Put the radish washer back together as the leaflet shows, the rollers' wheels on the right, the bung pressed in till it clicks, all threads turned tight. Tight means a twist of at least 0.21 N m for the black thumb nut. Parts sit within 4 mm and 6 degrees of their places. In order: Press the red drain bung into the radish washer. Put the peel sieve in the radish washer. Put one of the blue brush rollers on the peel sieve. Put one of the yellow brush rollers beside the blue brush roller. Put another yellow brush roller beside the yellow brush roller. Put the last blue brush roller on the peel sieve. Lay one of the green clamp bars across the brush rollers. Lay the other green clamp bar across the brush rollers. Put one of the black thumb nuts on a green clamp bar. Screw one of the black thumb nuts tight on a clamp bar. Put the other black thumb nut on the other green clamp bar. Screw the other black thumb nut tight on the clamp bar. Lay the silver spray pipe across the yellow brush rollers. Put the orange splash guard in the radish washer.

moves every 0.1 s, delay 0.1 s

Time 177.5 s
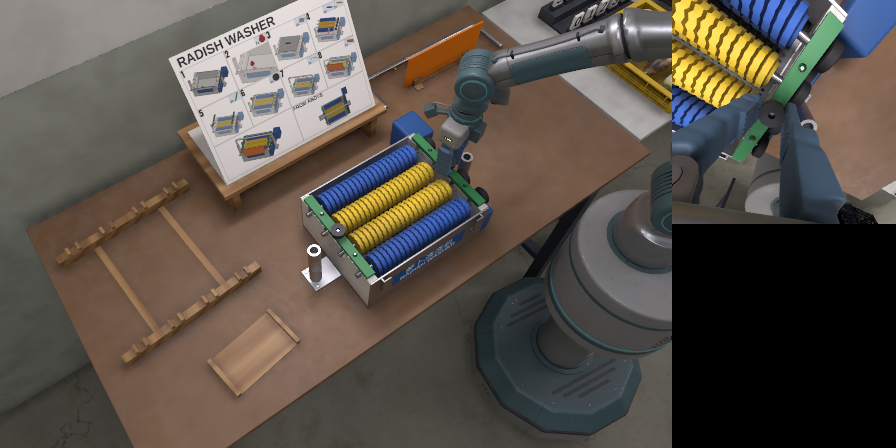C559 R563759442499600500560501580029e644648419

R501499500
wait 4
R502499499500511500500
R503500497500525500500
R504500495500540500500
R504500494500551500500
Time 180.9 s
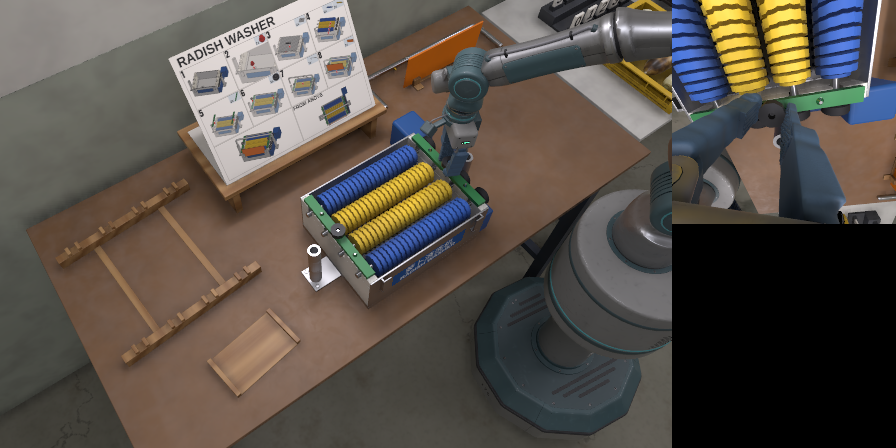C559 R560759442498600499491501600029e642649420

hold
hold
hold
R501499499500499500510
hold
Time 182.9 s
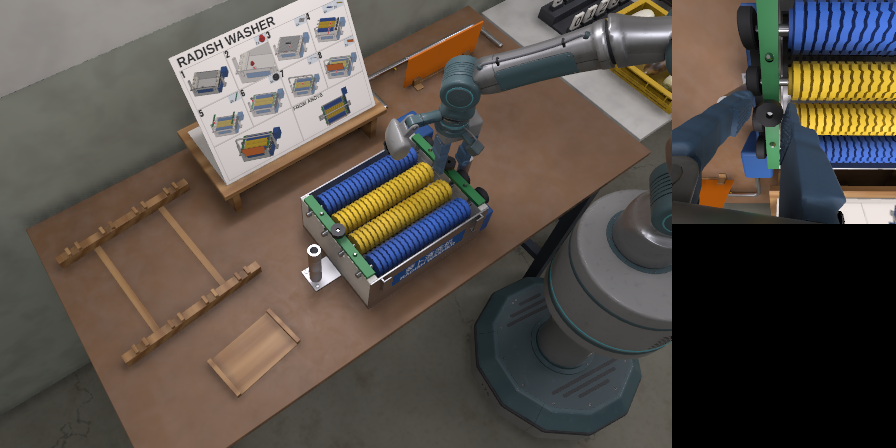C559 R556759437500600500410500457039e639650419

R508498493500441500500
R509498495500441500500
R509499497500441500500
R510499499500441500500
R510499501500441500500
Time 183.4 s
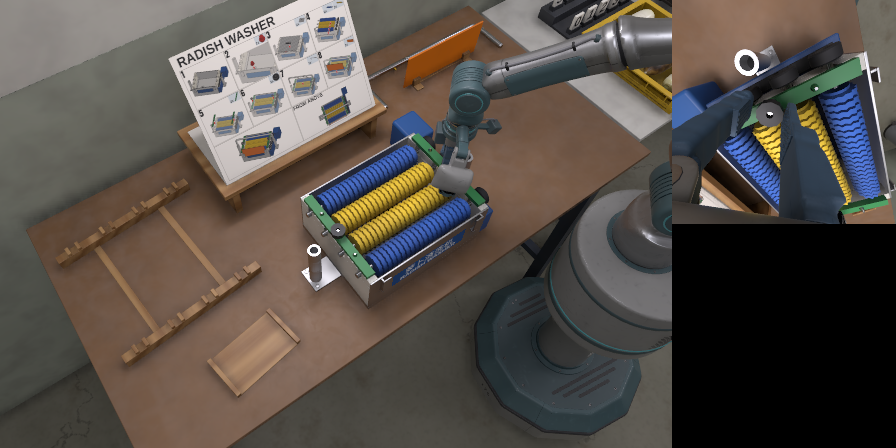C559 R560759435500600500498500400039e642649417

R510499503500441500500
R508499504500441499500
R507499505501441499500
R506499506501441500500
R505498508500441500500
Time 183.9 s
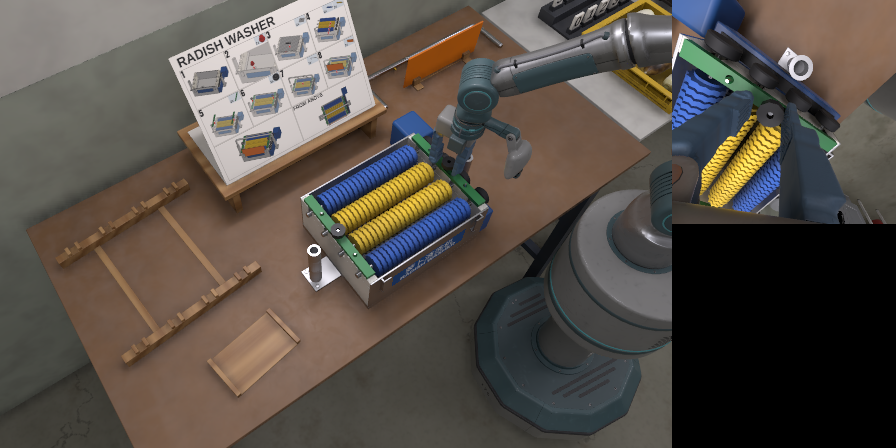C559 R564759437499600501588501453039e645648417

R502498509500441500500
R500499508501441500500
R499499507501442500500
R498498505501450500500
R496499503500462500500
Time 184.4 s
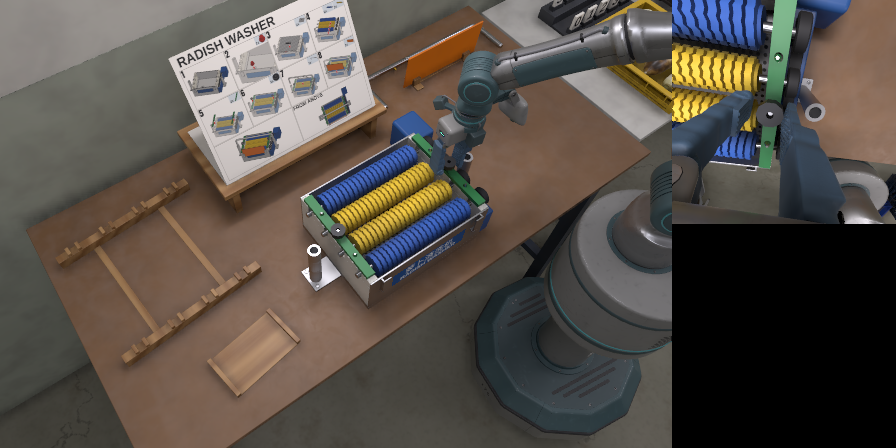C559 R564759441499600500583501555039e645648419

R497499500500476500488
R499499500501489500500
R500498499
hold
hold
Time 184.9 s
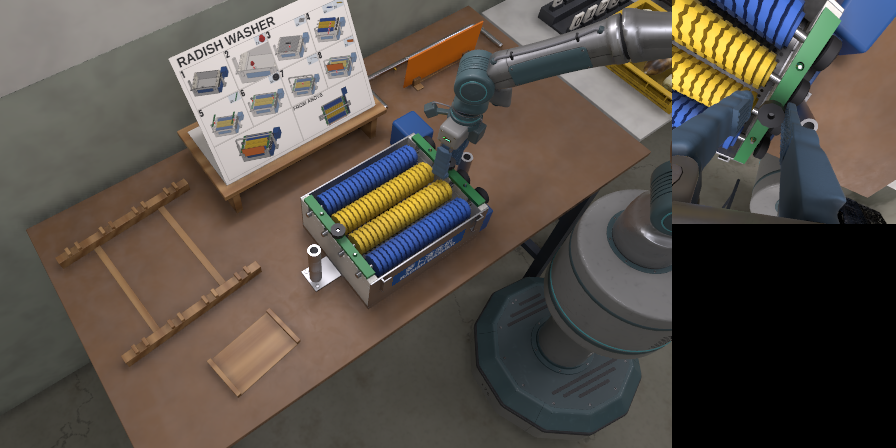C559 R563759442499600500563500578039e644648419

hold
hold
hold
R501498498500507501500
R502498498499518501497
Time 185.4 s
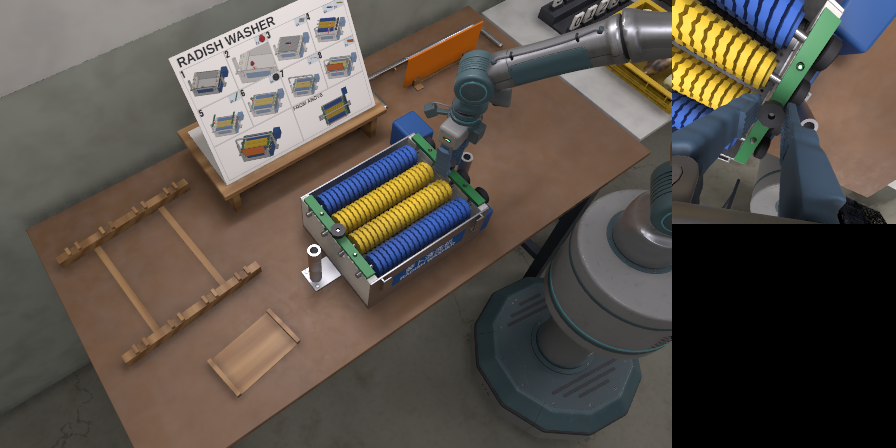C559 R563759442499600501564500577029e644648419

R504498496499532501500
R504498494500546500500
R504498492500554500500
R502498492499558500500
R500498491499560500500
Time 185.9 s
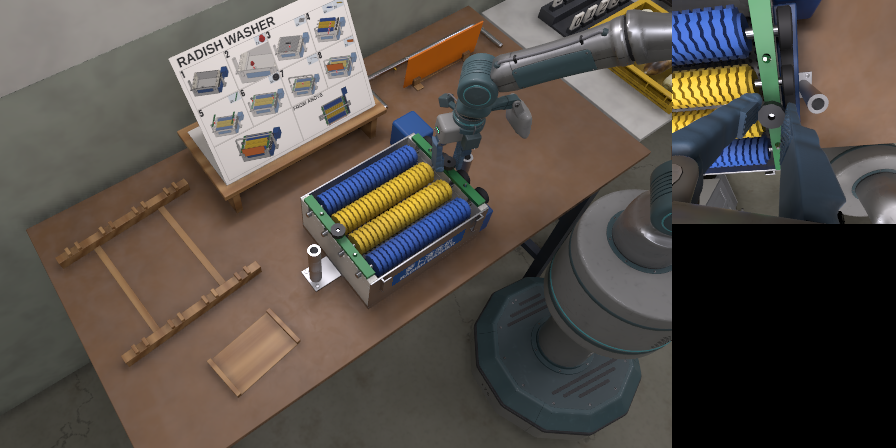C559 R564759440499600501599501514029e645648418

R499498492499560501500
R497498492500559501500
R496498494499559501500
R494498495499560501500
R493498496499560501500
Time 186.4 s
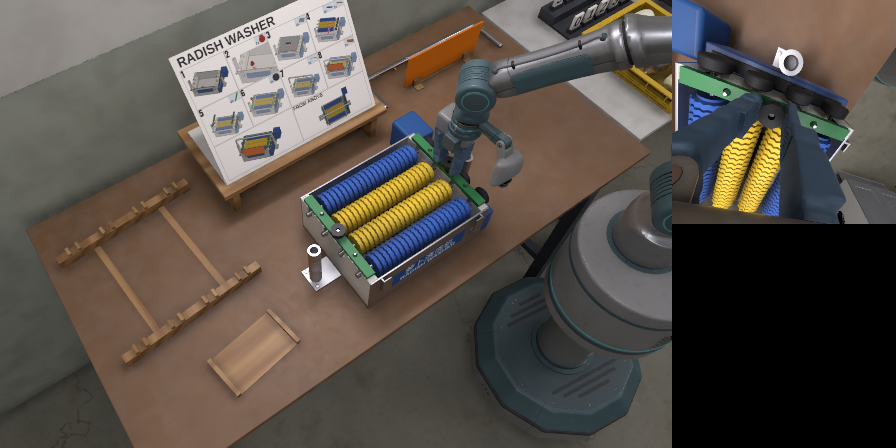C559 R563759436500600501557501418029e644648417

R493498498500559501500
R493498500500559501500
R493498502500559501500
R493498503500559501500
R494498505500559501500
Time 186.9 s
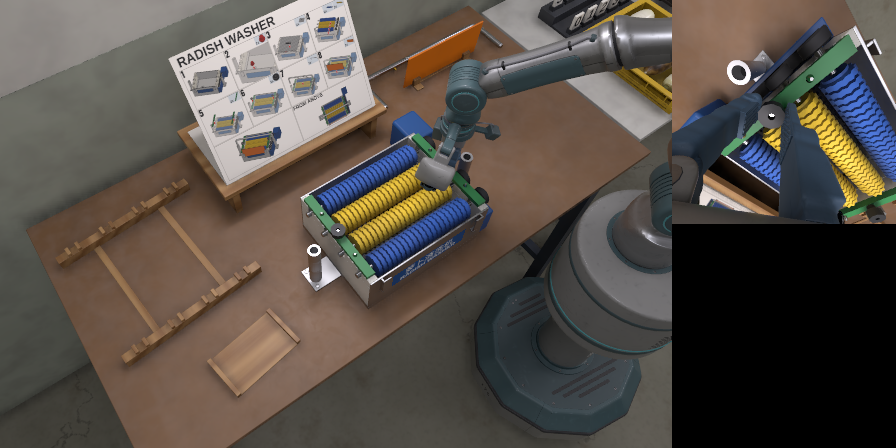C559 R559759436501600500452501412029e640649418

R496498506500559502500
R497498507501559501500
R499498508501560501500
R501498508500560501500
R503498508500559501500
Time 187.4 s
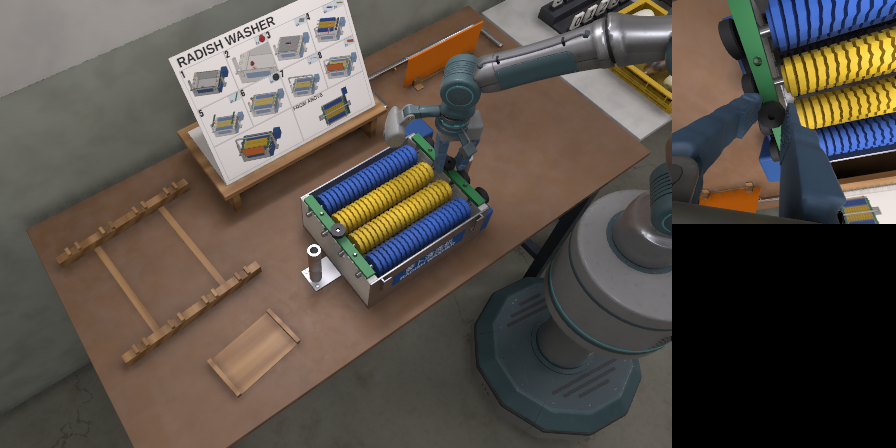C559 R557759439500600499400500503029e639650419

R504498507501559500500
R506498506501559500500
R507498505501558500500
R508498504500557500500
R508498502500550500500
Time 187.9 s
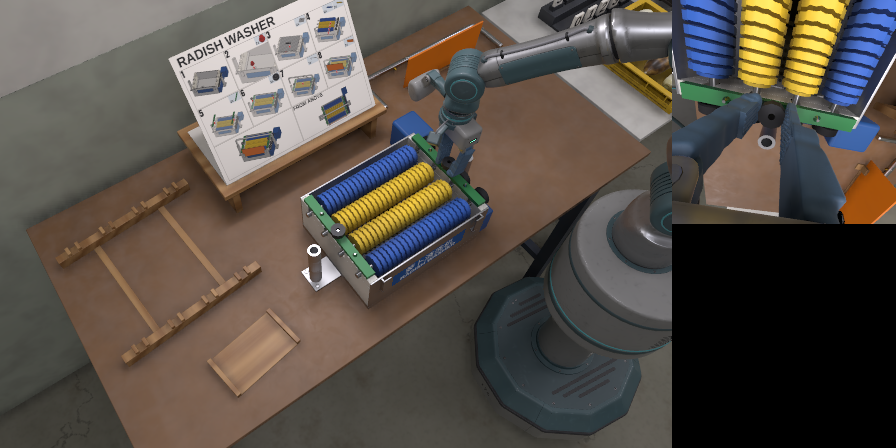C559 R559759442499600499457500590029e640650420

R507498501500539499500
R505498500500524499500
R503498499500510499500
hold
R502498499500500500500
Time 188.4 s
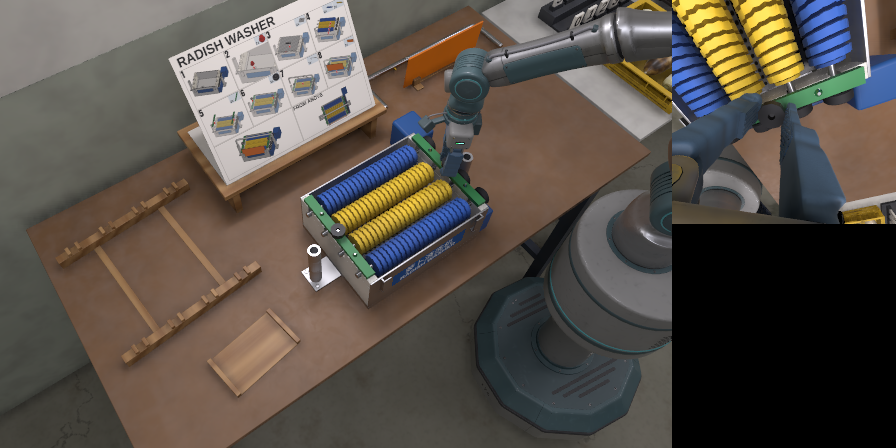C559 R560759443499600499506501600029e642649420

hold
hold
R502498499500499500510
R501498500
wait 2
R501499499
